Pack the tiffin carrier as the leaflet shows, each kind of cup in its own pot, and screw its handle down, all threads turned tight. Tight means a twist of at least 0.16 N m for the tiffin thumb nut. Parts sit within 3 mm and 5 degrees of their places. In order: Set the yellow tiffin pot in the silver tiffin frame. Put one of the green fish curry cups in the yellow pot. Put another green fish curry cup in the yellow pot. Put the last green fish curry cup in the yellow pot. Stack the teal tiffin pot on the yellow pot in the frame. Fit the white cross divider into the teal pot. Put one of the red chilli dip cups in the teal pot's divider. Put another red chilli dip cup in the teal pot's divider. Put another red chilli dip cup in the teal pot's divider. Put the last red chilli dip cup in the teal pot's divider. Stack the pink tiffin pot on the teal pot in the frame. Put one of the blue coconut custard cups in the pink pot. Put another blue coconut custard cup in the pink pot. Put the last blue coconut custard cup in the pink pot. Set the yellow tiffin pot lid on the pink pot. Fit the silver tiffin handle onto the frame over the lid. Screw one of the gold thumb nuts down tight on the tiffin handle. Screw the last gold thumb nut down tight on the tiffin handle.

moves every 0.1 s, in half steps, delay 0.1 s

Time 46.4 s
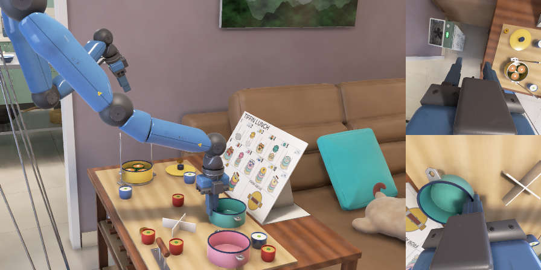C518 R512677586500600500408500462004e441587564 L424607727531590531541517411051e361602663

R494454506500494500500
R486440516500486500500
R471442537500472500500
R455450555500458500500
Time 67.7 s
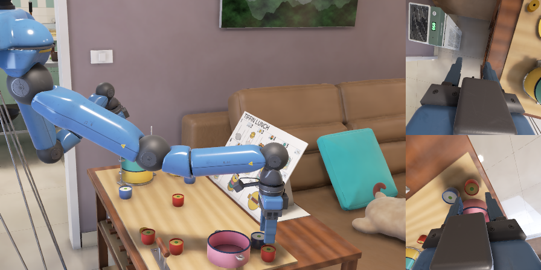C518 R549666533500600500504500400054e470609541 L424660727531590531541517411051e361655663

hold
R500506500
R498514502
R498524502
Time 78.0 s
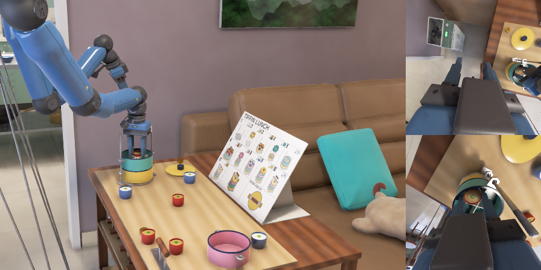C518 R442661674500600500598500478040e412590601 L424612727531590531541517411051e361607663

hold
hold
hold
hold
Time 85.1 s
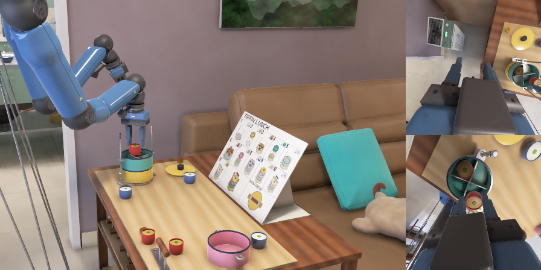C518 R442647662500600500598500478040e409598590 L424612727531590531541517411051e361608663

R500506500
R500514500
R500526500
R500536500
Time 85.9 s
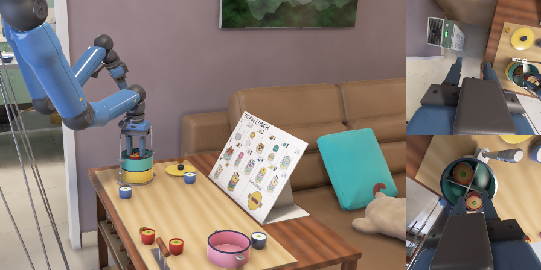C518 R442659662500600500598500478040e409598590 L424612727531590531541517411051e361608663

R500514500
R500508500500498500510
R500504500500498500504
hold
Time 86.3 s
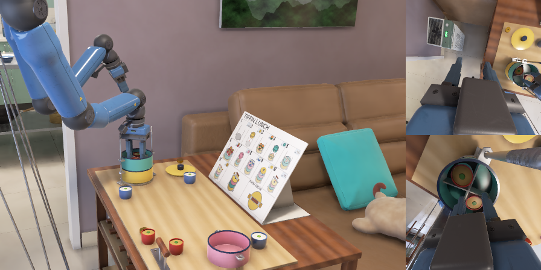C518 R442661662500600500598500479040e409598590 L424612727531590531541517411051e361608663

hold
hold
hold
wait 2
R500488500
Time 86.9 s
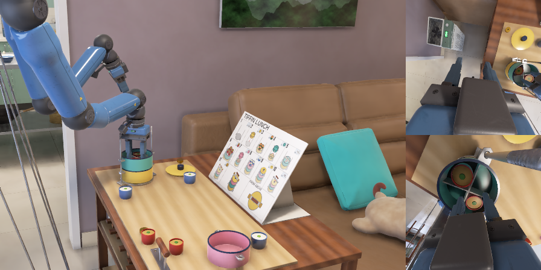C518 R442661662500600500598500479044e409598590 L424612727531590531541517411051e361608663

R500474500
R500456498
R502444490500502500500
R509452472500508500500
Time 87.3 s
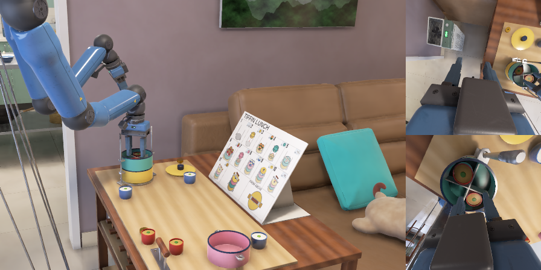C518 R442654662500600500598500479044e409598589 L424612727531590531541517411051e361607663

R519470450500516500500
R528492425500522500500
R536508405500526500510
R540516397500528502500
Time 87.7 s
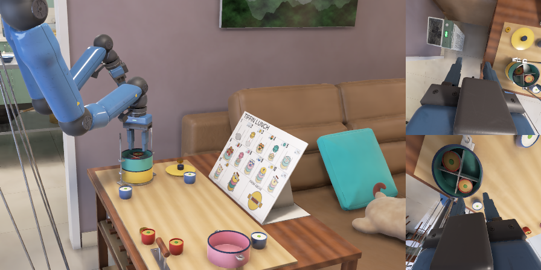C518 R447649649500600501594500466044e407603578 L424612727531590531541517410051e361608663

R540516397498530500500
R538516399498530500500
R538516399498530500500
R538516399498530500500
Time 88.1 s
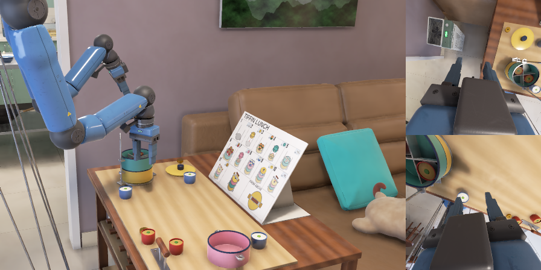C518 R456652627500600501584501446054e404607565 L424612727531590531541517410051e361607663

R540516399500530500500
R540516397500530500500
R540516397498528498500
R540516399498528498500
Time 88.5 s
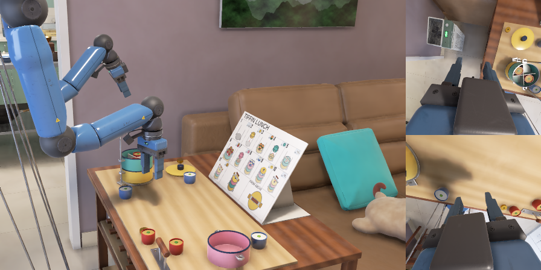C518 R465656604499600501570501428054e401609556 L424612727531590531541517410051e361607663

R540516399498530500500
R540516399498530500500
R540516397498530498500
R540516397498530498500
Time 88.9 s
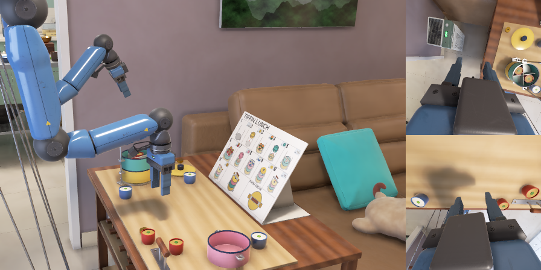C518 R473659582500600501552501415054e399609552 L424612727531590531541517410051e361608663

R540516397500528500500
R540516399500528500500
R542516399498530500500
R540514401498528500500
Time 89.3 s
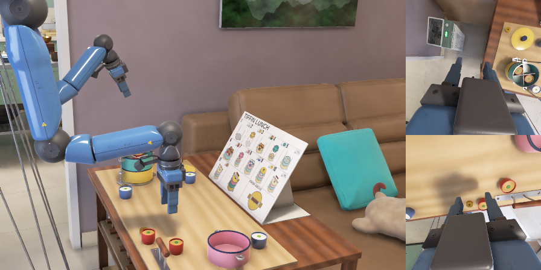C518 R482663560500600501532501405054e403609550 L424612727531590531541517410051e361608663

R536512409498526498500
R529510433498520498500
R519506458498512500500
R510502480
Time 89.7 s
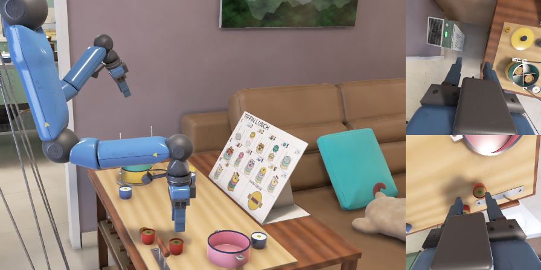C518 R488666543500600501515501401054e409608547 L424612727531590531541517411051e361608663

R504500492
hold
hold
hold
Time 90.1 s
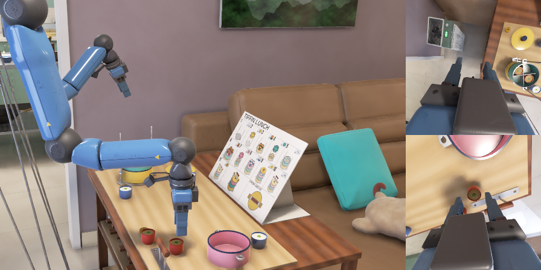C518 R489666541500600500514500401054e410608547 L424612727531590531541517411051e361608663

R500506500
R500516500
R498528500
R498536500
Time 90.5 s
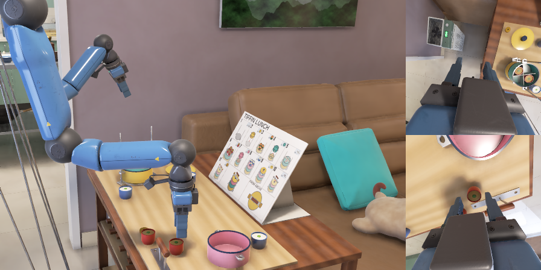C518 R489670541500600500514500401054e410608547 L424612727531590531541517411051e361608663

R498536500
R500530500
R500520500
R500512500
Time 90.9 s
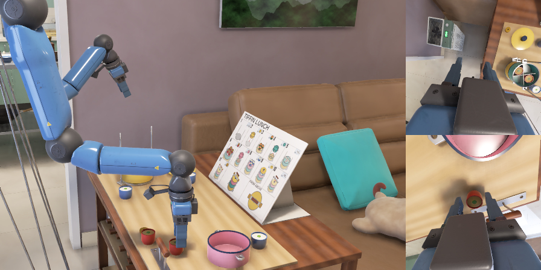C518 R489676541500600500514500401054e410608547 L424612727531590531541517411051e361608663

hold
hold
R498500500500502500478
hold
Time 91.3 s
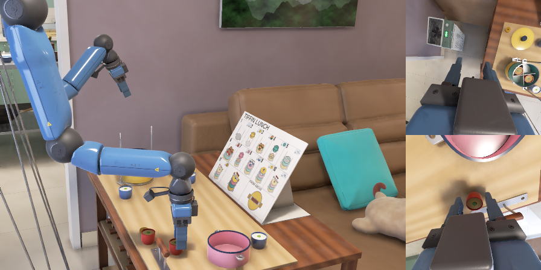C518 R489677541500600500513500401054e410608547 L424612727531590531541517411051e361608663

hold
hold
hold
hold
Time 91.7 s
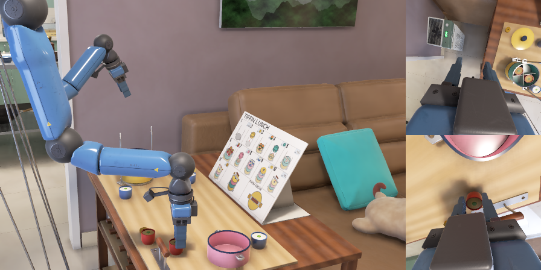C518 R489677541500600500513501401040e410608547 L424612727531590531541517411051e361608663

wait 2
R500488500
R500472500
R496456508
R490446520
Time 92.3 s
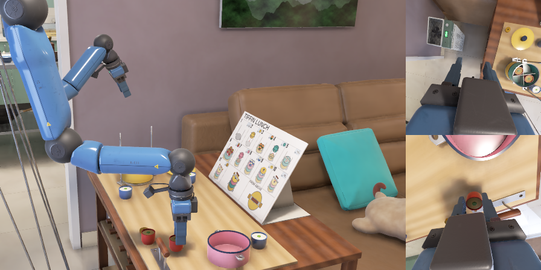C518 R488672542500600500513500401040e409608547 L424612727531590531541517411051e361608663

R481452544
R471464569
R466474585
R462480593
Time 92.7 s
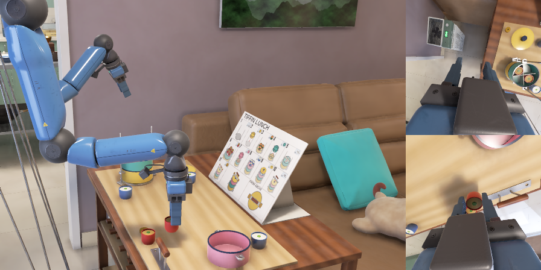C518 R483663555500600500513500401040e403609550 L424612727531590531541517411051e361608663

R460484595
R460484595
R462482595
R462482597
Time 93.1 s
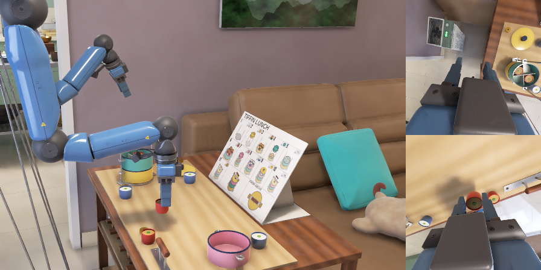C518 R474659576500600500513500401040e399609552 L424612727531590531541517411051e361608663

R460482597
R460484595
R462482595
R462482597
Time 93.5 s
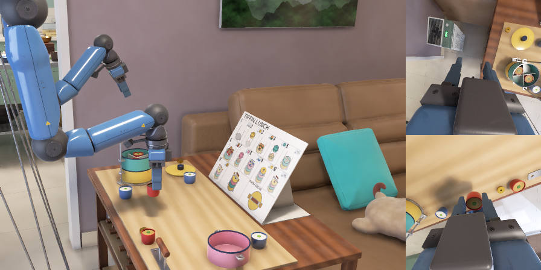C518 R466655596500600500513500401040e399609555 L424612727531590531541517411051e361608663

R460482597
R460482597
R462482597
R462482597
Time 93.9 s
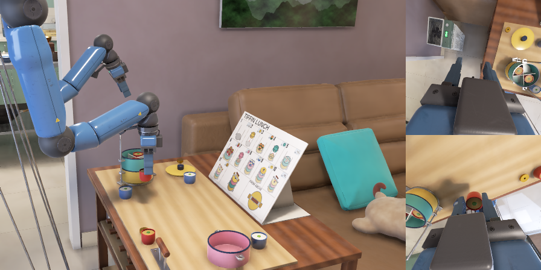C518 R456651620500600500513500401040e402608561 L424612727531590531541517411051e361608663

R462482597
R460482597
R460484597
R460488597
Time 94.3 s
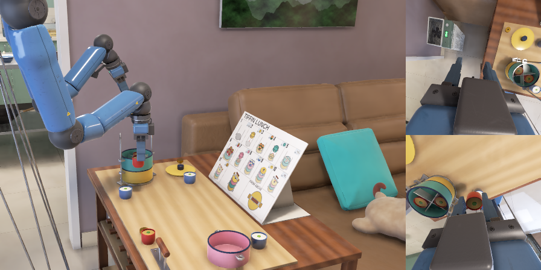C518 R448648638500600500513500401040e406605573 L424612727531590531541517411051e361608663

R460492597
R462496595
R462498591
R466498583
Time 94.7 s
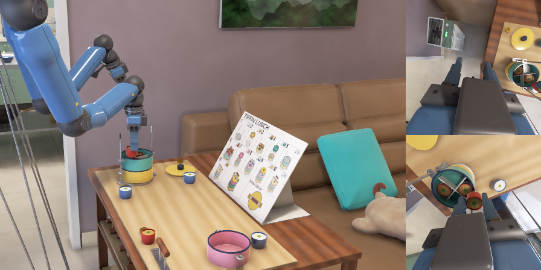C518 R440647659500600500513500401040e407600587 L424612727531590531541517411051e361608663

R475498561
R485498538
R492498518
hold
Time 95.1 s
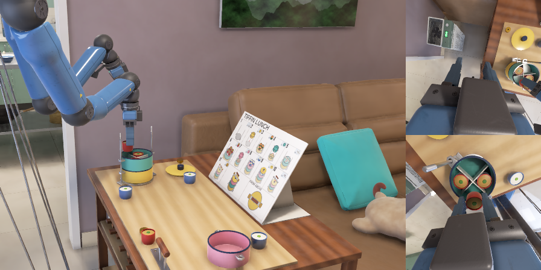C518 R436647669500600500513500401040e407596594 L424612727531590531541517411051e361608663

hold
R500500500
hold
hold
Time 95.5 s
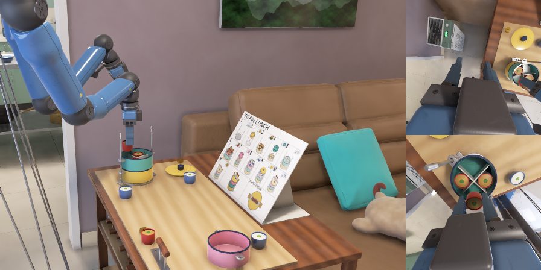C518 R436647669500600500513500401040e407596594 L424612727531590531541517411051e361608663

R500506500
R500514498
R502524498
R502532498
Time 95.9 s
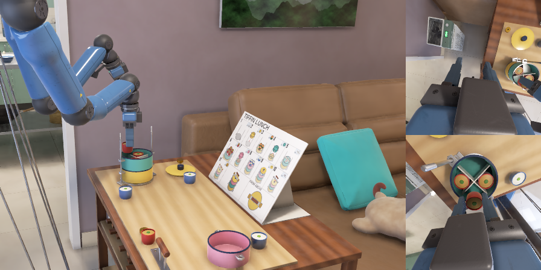C518 R436650669500600500513500401040e407596594 L424612727531590531541517411051e361608663

R500536500
R500536500
R500530500
R500522500
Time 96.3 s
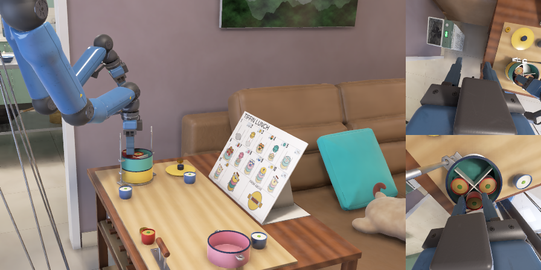C518 R436658669500600500513500401040e407596594 L424612727531590531541517411051e361608663

R500514500
R500508500500500500510
R500502500500500500504
hold
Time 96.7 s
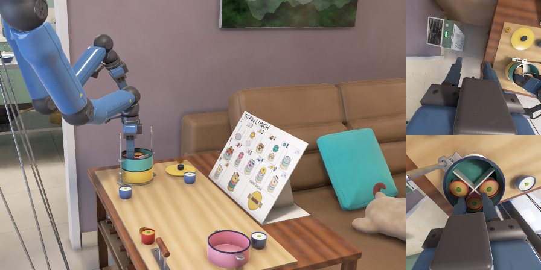C518 R436660669500600500513500401042e407596594 L424612727531590531541517411051e361607663

hold
hold
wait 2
R498488500
R498474498
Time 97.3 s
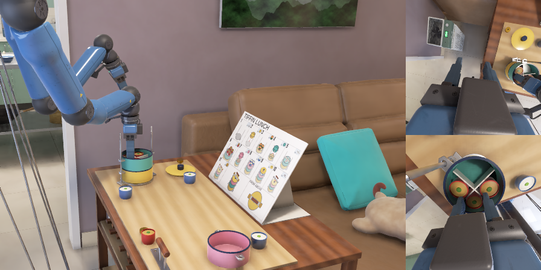C518 R436659669500600500513500401044e407596594 L424612727531590531541517411051e361608663

R500458496
R504448488
R509458464
R515478438
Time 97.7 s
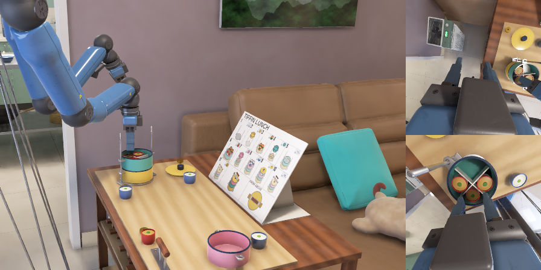C518 R437650665500600501513501401044e407598591 L424612727531590531541517411051e361607663

R518498416
R522512400500500500510
R524518393
R526518393
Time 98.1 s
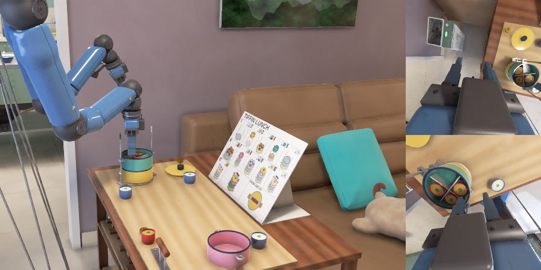C518 R442651645500600501513501401046e404605575 L424612727531590531541517410051e361608663

R526518395
R524518393
R524518395
R524518393
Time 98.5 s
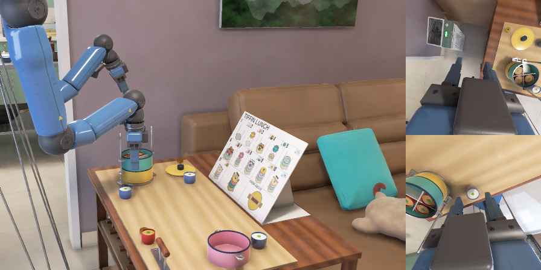C518 R447655622500600501513501401054e398609559 L424612727531590531541517410051e361607663

R524518393
R526516395
R526516395
R526518395
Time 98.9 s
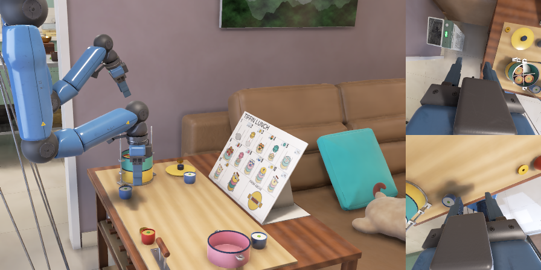C518 R453659595499600501513501401054e390610549 L424612727531590531541517410051e361607663

R526518393
R526518395
R526518393
R526518393
